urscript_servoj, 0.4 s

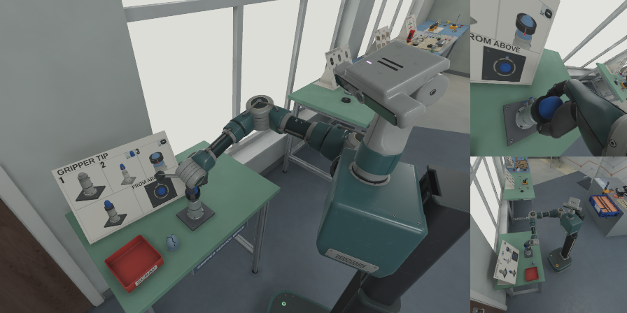R joints 92 18 -107 92 65 -101 137, 562 -54 137, 0 0 -100, 47 -88 0, 50, tips 15 11 125, 23 78 126, 5 74 125, -10 43 56, -22 42 51. Torso joints 718. Base. Camera 148 474 844, 33 -71 -63, -90 -43 1
servoj([1.5988, 0.3224, -1.8627, 1.6058, 1.1391, -1.7578, 2.3880])
rq_move(123)
set_thumb([0.015, 0.011, 0.125])
set_index([0.023, 0.078, 0.126])
set_middle([0.005, 0.074, 0.125])
set_ring([-0.010, 0.043, 0.056])
set_little([-0.022, 0.042, 0.051])
set_torso([0.718])
set_base([0.000, 0.000, 0.0000])

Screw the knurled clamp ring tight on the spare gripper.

servoj([1.5679, 0.1524, -1.8542, 1.1704, 1.5619, -1.9385, 2.9448])
rq_move(162)
set_thumb([0.020, 0.031, 0.122])
set_index([0.022, 0.064, 0.124])
set_middle([0.006, 0.065, 0.123])
set_ring([-0.011, 0.043, 0.056])
set_torso([0.720])
set_base([0.000, 0.000, 0.0004])
